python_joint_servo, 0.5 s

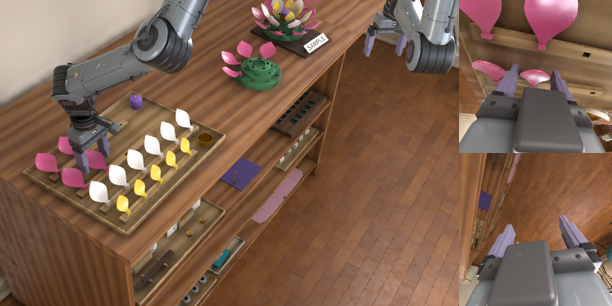R joints -26 -5 10 119 4 -93 -15, 273 -296 176, 0 0 -100, 0 -100 0, 94. L joints -38 24 44 65 -58 -37 59, -5 590 35, -6 -7 -100, 76 -65 0, 67. Torso joints 674. Base. Camera -1084 437 1071, 71 -14 -69, -14 -99 6
right.servo_j([-0.457, -0.080, 0.168, 2.079, 0.068, -1.615, -0.253])
right.gripper.move(0.094)
left.servo_j([-0.672, 0.412, 0.776, 1.141, -1.017, -0.641, 1.037])
left.gripper.move(0.067)
torso.move(0.674)
base.move(0.000, 0.000, 0.000)

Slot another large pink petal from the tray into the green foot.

left.servo_j([-0.677, 0.411, 0.782, 1.153, -1.027, -0.644, 1.046])
left.gripper.move(0.047)
